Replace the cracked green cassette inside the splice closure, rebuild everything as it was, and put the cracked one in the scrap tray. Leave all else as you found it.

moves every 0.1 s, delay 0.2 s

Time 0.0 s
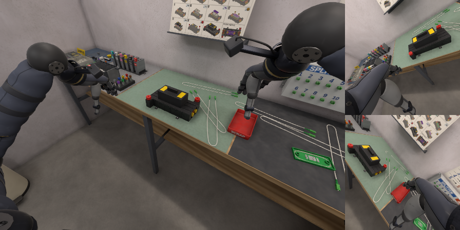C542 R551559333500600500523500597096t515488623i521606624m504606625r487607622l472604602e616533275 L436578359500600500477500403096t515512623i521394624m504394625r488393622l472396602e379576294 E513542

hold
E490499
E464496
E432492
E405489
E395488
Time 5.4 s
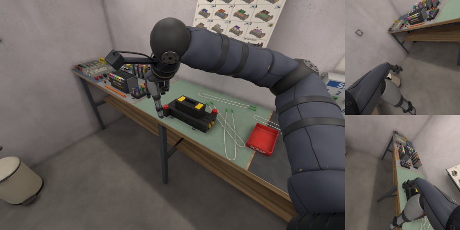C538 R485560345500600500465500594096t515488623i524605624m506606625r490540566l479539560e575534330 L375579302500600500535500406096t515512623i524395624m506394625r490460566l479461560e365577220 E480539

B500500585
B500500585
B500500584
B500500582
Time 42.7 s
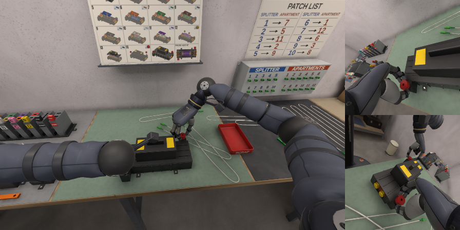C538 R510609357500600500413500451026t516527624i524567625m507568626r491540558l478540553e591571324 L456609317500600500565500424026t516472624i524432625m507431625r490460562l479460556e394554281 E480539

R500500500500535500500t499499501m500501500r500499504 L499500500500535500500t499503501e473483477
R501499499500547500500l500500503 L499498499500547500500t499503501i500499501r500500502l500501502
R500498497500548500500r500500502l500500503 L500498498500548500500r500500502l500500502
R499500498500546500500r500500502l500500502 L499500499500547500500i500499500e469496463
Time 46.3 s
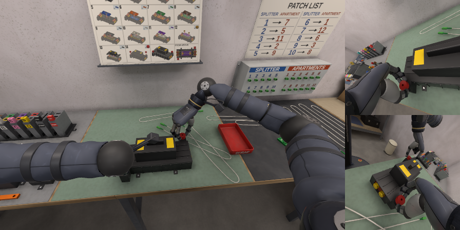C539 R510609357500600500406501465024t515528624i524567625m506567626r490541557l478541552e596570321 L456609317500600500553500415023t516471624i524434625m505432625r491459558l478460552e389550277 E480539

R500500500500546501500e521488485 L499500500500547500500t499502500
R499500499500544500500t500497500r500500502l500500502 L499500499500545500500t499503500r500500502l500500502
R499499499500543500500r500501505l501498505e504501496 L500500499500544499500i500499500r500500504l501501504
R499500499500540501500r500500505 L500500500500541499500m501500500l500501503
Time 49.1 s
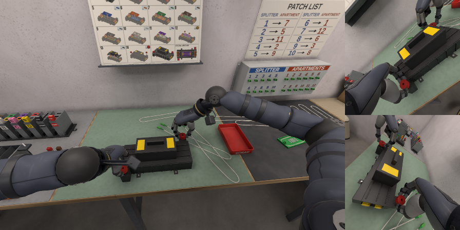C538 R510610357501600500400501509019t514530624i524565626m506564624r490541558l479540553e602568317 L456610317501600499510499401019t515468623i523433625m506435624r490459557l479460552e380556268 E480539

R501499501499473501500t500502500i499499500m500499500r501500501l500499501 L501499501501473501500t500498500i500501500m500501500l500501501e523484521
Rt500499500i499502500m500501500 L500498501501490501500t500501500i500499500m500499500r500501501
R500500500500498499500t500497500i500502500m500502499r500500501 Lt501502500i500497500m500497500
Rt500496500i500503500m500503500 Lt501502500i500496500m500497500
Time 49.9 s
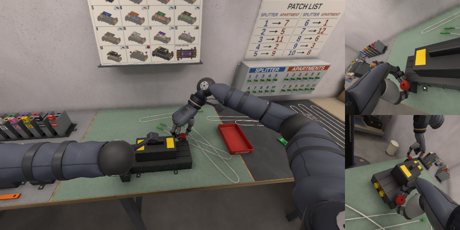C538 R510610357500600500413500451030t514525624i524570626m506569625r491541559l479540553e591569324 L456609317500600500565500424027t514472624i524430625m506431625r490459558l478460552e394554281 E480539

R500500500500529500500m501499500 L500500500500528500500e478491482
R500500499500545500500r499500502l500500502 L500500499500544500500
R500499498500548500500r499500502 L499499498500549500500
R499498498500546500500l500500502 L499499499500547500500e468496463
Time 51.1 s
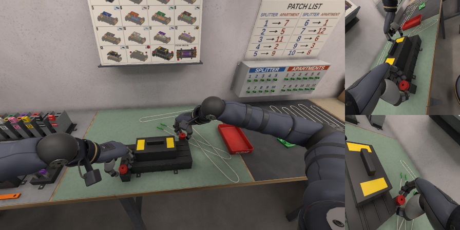C538 R510609357500600500442500582032t515524624i524571625m507570625r490540566l479539560e602571316 L456609318500600499430499428031t515476624i524430625m506430625r491460564l479461557e373546257 E480539

R500500499500539500500t500505500i500496500m500496500e467505520 L504499499500540500500t500496501i500498501m501503501e509537513
R501500500499546499500 L502501500500547500500m500499501e516535523
R499501501499541499500i500496500m500496500e461503520 L500501500500542500500t500496500
R498501500500523499500t500504500i500496500m500496500 L500499501500524500500i500502500m500501500
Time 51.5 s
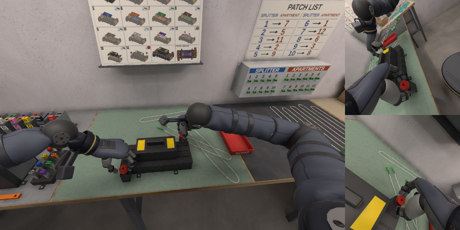C538 R510609357499600501494499600030t515524624i524570625m507569625r490540566l479539560e592575322 L455609318500600500403500474031t515476624i524429625m507431625r491460565l479461559e374555260 E480539

R500499499500499499500t500499500i500496500m500496500e501492502 L500499499500499500500t501493498i500505499m500506499l500500499
R502500499500473500500i500496500e526489490 L501500498500473501500t501487496i499508498m500509497r499500497l500500497
R501500499500458500500t501507498i500499499m500498499r500500499l500500499 L500500499500458501500t502482494i499509497m500509496l501500497
R501500498500457500500t501515496i499496498m499497498r500500497l501500497 L501499498500457500500i499506498r500500497
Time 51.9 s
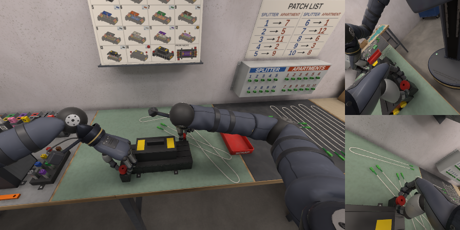C539 R510609356500600500528500596022t514528625i524565625m507565625r490540566l479539560e583575327 L456609318500600500400500509025t515472624i524430626m506434625r491460566l479461559e379560265 E480539

R500500499500460500500t501520494i499493497m499494497 L501499498501460499500t503484495m499508497r500500497l501499498
R500499500500461500500t501517495i498491498r500500497 L501499499501462499500l501499498
R501499500500462500500t500514496i499492498m500495498r500500497l501500497 L502499499500462500500i500505499r500500497l500500498
R501499500500462501500t500510498i499494499m500496499 L502499499500462500500r500500497l500500498
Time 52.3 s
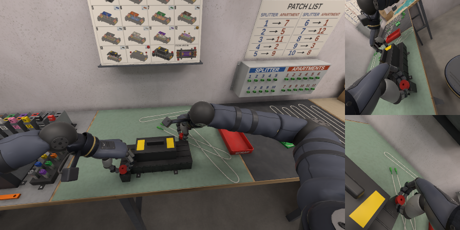C538 R510610357500600500468500595020t515530624i524566625m506564624r490540564l479539557e598571319 L455610318500600500413500450020t514469623i523434624m506435624r490460562l479461556e373555257 E480539

R501499500499460501500t500512497i499493498m500495498r500500497 L502499499500460500500e505510509
R501500500500458500500t500514496i499492498m500494498r500501497l500500498 L502499499501457500500i499506499r500499498l500499498
R500500500500456500500t501516495i499490497m500493497l500500498 L502499500501455500500
R500500500500455500500r500501497l500501498 L502499500501454500500
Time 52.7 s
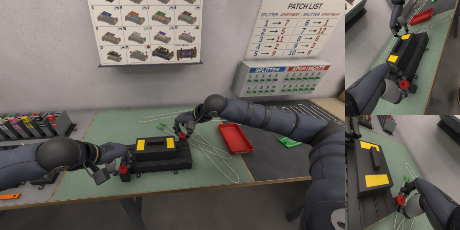C538 R510609357500600500420500561020t514530624i524566625m506564625r490540561l479539555e605567314 L455609317500600499455499411019t514469623i524434624m506436625r490460559l479460553e373555258 E480539

R501500500500454500500i498490497m500492497 L502499500500453500500r500499499l500499499e530503537
R501500500500451500500t501516495r500501498l500501499 L502499501500451501500e538499541
R500500500500451500500t500510497i499493498m500495498 L502499501500452501500t502488497i499505499m500506498e541486539
R500499500500467500500t500503499i500498499m500498499r500500501 L501499501501467501500t501496499i500501500m500502500e527481525
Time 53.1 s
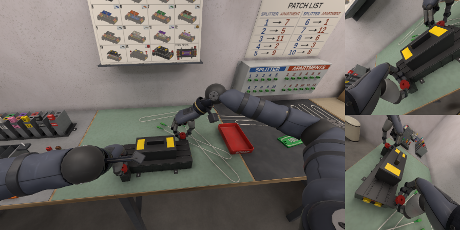C538 R510609357500600500400500498019t514531624i524566625m506564625r490541557l479540552e600569318 L456609317501600499522499402019t514469623i523434625m506436625r490459558l478459552e382558271 E480539

R501499500500490500500t500499500i501501500m500501500l500499501 L501499500501489501500t500501500i500499500m500499500r500501501l500501501e511482509
R501500499500519500500t500498500i500502500m500502500 L500499500500518500500t501501500i500497500m500498500e489481490
R501499499500541500500t500497500i500503500m500503500 L500499500500541500500t501502500i500496500m500497500
R501499499501548500500t500497500i500503500m500503500 L500499499500548500500m500497500
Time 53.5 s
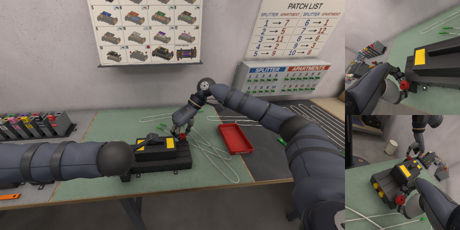C538 R510609357500600500412500453021t514530624i524567625m505565625r490541558l478540552e591570324 L456609317500600500563500422021t513471624i523434625m506435625r490459557l478459552e393552281 E480539

R500500499501548500500m500502500 L499500499500548500500i500501500
R499500499500546500500i500501500m500501500 L499500500501546500500i500502500
R499500499500543501500t501498500i500499500 L499500500501543499500t500502500i500501500m500499500r500500502l501500501
R499500499500541501500t501498500i500499500r500499503l501500502 L499500500500541499500t500503500
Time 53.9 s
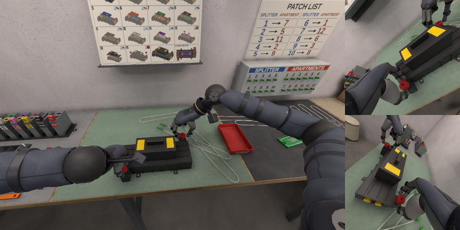C538 R511609357501600500403501525028t514526624i525570625m505569625r490541558l478539553e604567315 L456610318499600499494499400026t514472624i523431625m505432625r491460558l478459552e377549264 E480539

R499500499500539501500t501498500i499500500m501501500r500498503l500501504 L499500500500539500500i500499500l500500503
R499499500500537500500t501498500r500499506 L499499501500537500500r500500502
R500500501500536500500l500500503 L499500502500535499500t501501500i500499500m501499500l500500503
R500500501500535500500l501499503 L499500502500535499500r500500502
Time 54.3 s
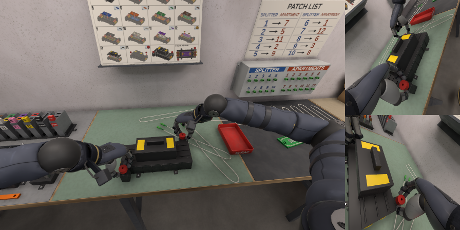C538 R510609357500600500430500571030t514525624i524569625m506569625r490540560l479539555e604568315 L456610317499600500443499418029t514475624i523431625m505431625r491460560l479459554e373548258 E480539

R499500500500535500500r500500502 L501500500500535499500t501501500r500500502l500500502e503524507
R499499500500538500500t500504500i500496500m500496500r500501502l500500502 L504500499500539500500t500497501i500503501m501504501r499500505l501501503e507540512
R500500500500544500500l500500501 L502500500500545501500i500499501e515537521
R500501500500544499500m500496500e459508521 L501500500500545500500t500496500
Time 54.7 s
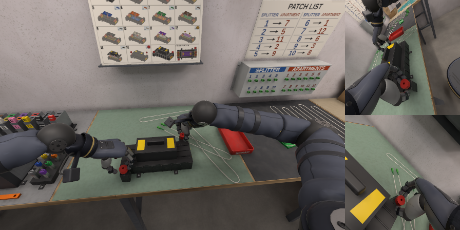C538 R510609357500600500476500597032t515523624i523570625m506570625r490540565l479539559e597572320 L455609318501600500410500457030t515476624i523430625m506433625r491460562l478460557e373552258 E480539

R499501500499528499500t500503500i500496500m500496500e473499514 L500500500500529500500t500495500m500500499r500500501
R499499500499504499500t500503500i500501500m500496500 L500500499500505500500t500494499i500506499m500503499r500500499
R501499499500476500500t501500500i500501500m500501500 L500500498500476501500t501490497i500509498m500505498r500500497l500500497
R502499498500457500500t501507498i500498499m500498498r500500498l500500499 L500500498500457501500t501493498i500507499
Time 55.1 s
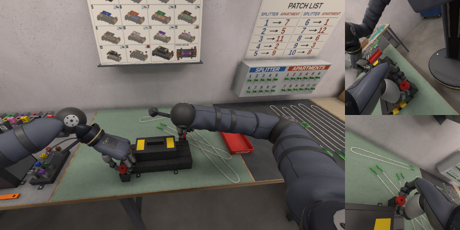C539 R510609356500600500532500595024t515527624i524566625m506566625r490540566l479539560e582574327 L456609318500600500401500513025t515473624i523429626m506435626r490460566l479461559e379562266 E480539

R501500499500455500500t500514496i499493498m500494497r500500497l501500497 L501499498500455500500t502492498i500504499r500500497
R500500500500458500500t500517495i499491498m500492497 L501499498501458499500t502490498m499506498r500500497l501499498
R500499500500460500500r500500497l501501497 L501500498501460500500t503488496i499505498m499507497l501499498
R501499500500461501500m499492498r500500497l501500497 L501500498500460500500t504486496i499506499m499508497r500500497l501499498e499498497
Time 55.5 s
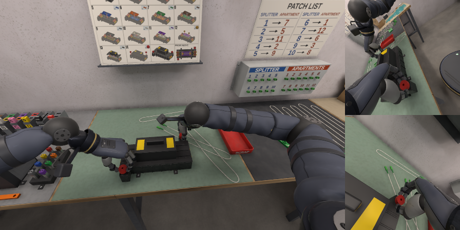C538 R510609357500600500483500598021t516529624i524566625m506565624r490540565l479539559e594571322 L455609318499600499407499464021t514471624i524435625m507436625r490460563l479460557e374559259 E480539

R501500500500461501500t500514496i499493498m499493498 L501500498500460500500t504484495i499507498m500509496r500500497l500500498
R501500500500460501500r500500497l500500498 L501499499501459500500l500500498
R501500500500458500500t500515495i499492498m500492497l500500498 L502499499501458500500i499508498r500499497l500500498
R501500500500457500500r499500497l500500498 L502499499501457500500l500499498
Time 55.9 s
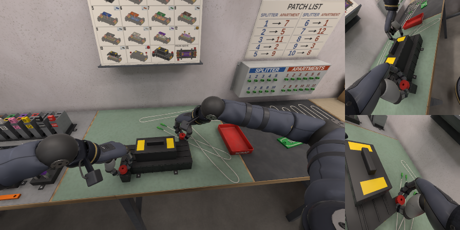C538 R510610357501600500425500566020t516530624i524565625m506564625r491540561l480539555e605567314 L455610318499600499449499414019t515469624i524434625m506436625r490460559l479459554e373559258 E480539

R501500500499457500500l500501498 L502499499501456500500e522505531
R501500500499456500500 L502499500500455500500
R500500500500452500500t499513496i499493498m500493497r500501498 L502499500500453500500r500499499l500499499e535503538
R500500500500451500500t499511497i499494498m500494498r500501499l500501499 L502499500500451500500t502488496i499506498m500507497l500500499e538489538
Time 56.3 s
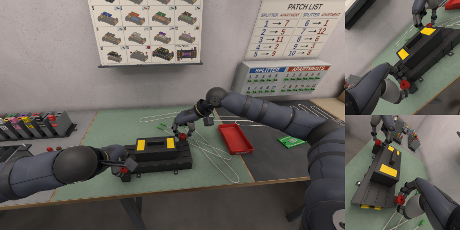C538 R511610357500600500401500516019t516530623i524565625m506565625r490540558l479540552e603567316 L456610317500600500504500400019t515470624i524435625m506436625r490459557l478459552e379561266 E480539

R501500500500466500500t500504499i500498499m500498499l500500499 L502499500501466501500t501495499i500502499m500503499e529482527
R501500500500485500500t501500500i500501500m500501500r500499501l500500501 L502499500501485501500t500501500i500499500m500499500r500501501l500501501e515484513
Rt500498500i500502500m500502500l500499501 Lt501501500i500497500m500498500l500500501
R500500499500499500500t500497500i500503500m500503500 L501499500500499500500t501503500i500496500m500497500
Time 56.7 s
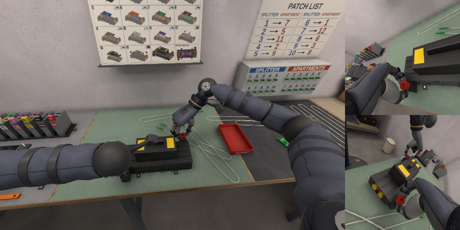C539 R510609357500600500411500454020t516530624i524565625m506565625r490541557l478541551e592570323 L456610317500600500562500421020t515471624i523435625m506437625r490459556l478458551e393558280 E480539

Rt500497500i500503500 Lt501503500i500497500m500497500
Ri500502500
R500500500500503500500t500498500m500502500r500500502l501500502 L500500500500502500500
R500499500500520500500t499498500i500501500r500501505 L499500500500520500500t500502500m500498500r500500503l500500501e485489488
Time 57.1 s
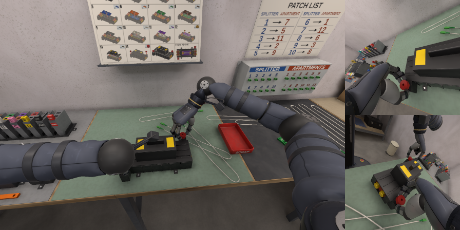C538 R510609357500600500413500450026t516527624i524569625m506568625r490540558l478540552e591570324 L456609317500600500565500424027t515473624i524431625m506433625r490460557l478458552e394555281 E480539

R500499499501540500500l501499505 L499500500500540500500r500501504l501503503
R500499498501548500500r500500503 L499499498500548500500l501501503e465488465
R500499498500548500500t500499500r500500502e526491482 L499499498501548499500t500501500r500500505
R500499500500546501500r500500502l500500502 L499499500501546499500l500500502
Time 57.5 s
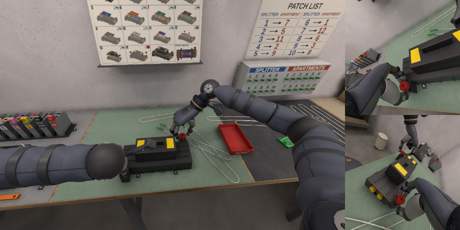C539 R510610357500600500402500479030t515525624i524570625m506570625r490540562l479540555e597569320 L456610318500600499540499408030t515475624i524430625m506430625r490460560l478459553e387553275 E480539

R499500500500543501500r500500502 L499500500500544499500
R499501499500541500500t500499501r500500502l500500502e502508497 L500500500500542500500r500500502l500500502
R500500500500539500500e494518501 L500499500500539500500l500500502
R500500500500537501500 L499500500500537499500
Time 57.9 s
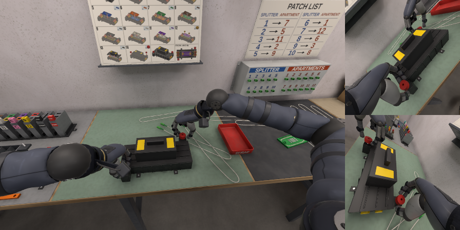C538 R510609357500600500415500553031t515524624i524570625m506570625r490540565l479539558e605567314 L456609317499600499464499407031t515476624i524430625m506430625r490460564l478460556e374550259 E480539

R500500500500536500500 L499500501500535499500l500500502
R499500500500536500500 L499499502500535499500
R499500501500536500500 L501499501500536499500l501501502e502518506
R500500500500537500500t500506500i500496501m500496501e470506519 L503500499500538500500t500497500i500504500m501503500l501501501e508533511
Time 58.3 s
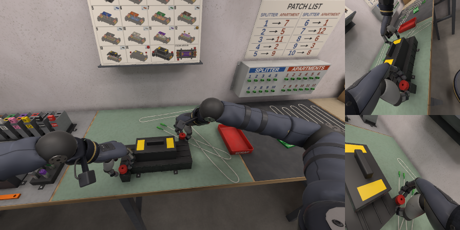C538 R510609356500600500450500587032t515523625i524570625m506570625r490540566l479539560e601572316 L455610317499600499425499434031t515476624i524430625m506430625r490460566l478460558e372548257 E480539

R501500500499543500500 L503500500500544501500i500499500m501499500e514536520
R500500500499545499500t500506500i500495500m500495500e458505522 L501500500500546500500t500497500i500499500m500499500
R498500500500530499500t500501499i500498499m500499499e471497515 L500500500500531499500t500497500
R499500500500507499500t501507498i499496498m500497498l500500499 L499501500500508500500t500499500i500502500m500501500
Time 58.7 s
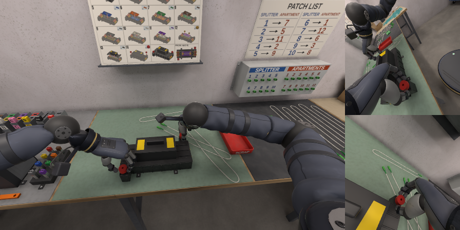C538 R510609357499600500507500600025t515527625i524568626m506567626r490540566l479539560e588576324 L455609318499600500401499487027t515474624i524432625m506433625r490460566l479461560e375559262 E480539

R501500500499480499500t502514496i499493498m500494498r500500497l501500498 L500500499500479501500t500494499i499505499m500505499r500499499l500500498
R502499500500460500500l501500497 L501499499500459501500t501488497i499508499m500508498r500500497l500500497
R502499499500455500500t500514496r500500497 L501499498501455500500t501484495i499508498m499508497l501500497
R501499500500457500500t500515495i499493498m500495498r500500497l501500497 L501499499501458500500r500500497l501500497
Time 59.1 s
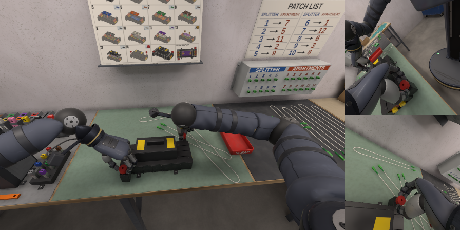C539 R510609356500600500519500598021t515528624i523564625m506565624r490540565l479539559e585574326 L455609318500600500400500499025t515472624i524432625m506433625r490460565l479461559e378561264 E480539

R501500500500459500500t499517495i499491498m500493497r500500497 L501499499500460499500t502485495i499507498m499509497r500500497
R501499500500460500500r500500497l500500498 L501499499500461500500t503486496l500500498e498498496
R501499501500460501500r500500497l500500498 L501500500500460500500r500500497l500500498
R501500501500459501500l500501498 L501500500500459500500m500509497l500500498
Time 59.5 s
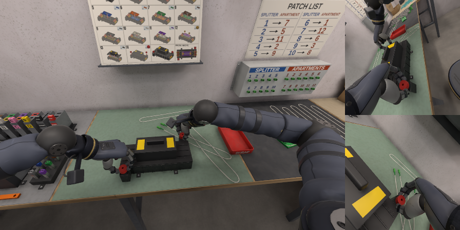C538 R510609357501600500456500590019t516530624i524564625m506565625r491540561l480539555e600570318 L455609317500600500420500440020t514469623i523435625m506434625r491460562l479461556e372557256 E480539

R501500500500458501500 L501499500500458500500t502485495r500500497l500499498
R501500501500456500500r499501498l500501499 L501499500500457500500
R501500502500455500500 L501500500500455500500e523503532
R501500501500454501500 L501500500500453501500t502485496m500509497r499499499l500499499
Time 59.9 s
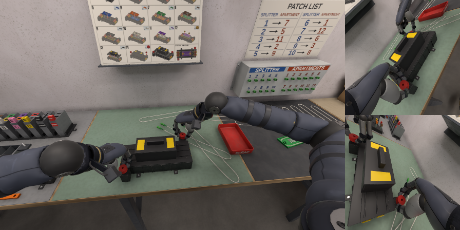C538 R510609357501600500409500541019t514530624i524564625m506565625r491540558l479540553e604568315 L456609317500600500477500403020t515470623i523435625m506435625r491460558l479460553e376560262 E480539

R501500501499451501500m499491497r500501499l500501499 L501499500499451501500e536501540
R500500501499449500500 L501499500499449501500e539483540
R500499501500464500500 L500499500499464501500r500498499l500499499e530475528
R500498500i498491497r500501499l500501499 L500498500e514482512
